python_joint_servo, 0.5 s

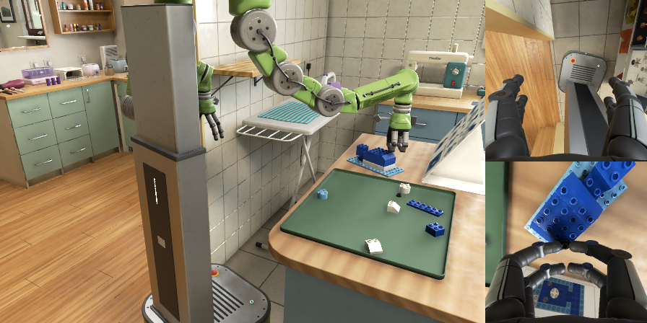R joints 28 35 15 54 132 131 70, 570 -454 69, 0 0 -100, 82 58 0, 10, tips 18 -14 131, 18 12 131, -18 9 130, -18 -9 130. L joints 1 -55 27 141 118 150 -142, 193 200 78, 0 0 -100, 18 -98 0, 126, tips 18 74 147, 18 -74 147, -18 -74 147, -18 74 147. Torso joints 758. Base. Camera -705 -986 549, 63 68 -38, 73 -69 -1
right.servo_j([0.481, 0.605, 0.257, 0.950, 2.310, 2.281, 1.217])
right.gripper.move(0.010)
right.move_thumb(0.018, -0.014, 0.131)
right.move_index(0.018, 0.012, 0.131)
right.move_middle(-0.018, 0.009, 0.130)
right.move_ring(-0.018, -0.009, 0.130)
left.servo_j([0.013, -0.954, 0.474, 2.461, 2.063, 2.613, -2.484])
left.gripper.move(0.126)
left.move_thumb(0.018, 0.074, 0.147)
left.move_index(0.018, -0.074, 0.147)
left.move_middle(-0.018, -0.074, 0.147)
left.move_ring(-0.018, 0.074, 0.147)
torso.move(0.758)
base.move(0.000, 0.000, 0.000)

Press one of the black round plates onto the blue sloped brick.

right.servo_j([0.480, 0.607, 0.242, 0.949, 2.327, 2.253, 1.235])
right.gripper.move(0.000)
right.move_thumb(0.018, -0.011, 0.130)
right.move_index(0.018, 0.009, 0.130)
right.move_ring(-0.018, -0.008, 0.130)
left.servo_j([0.011, -0.954, 0.477, 2.459, 2.060, 2.616, -2.484])
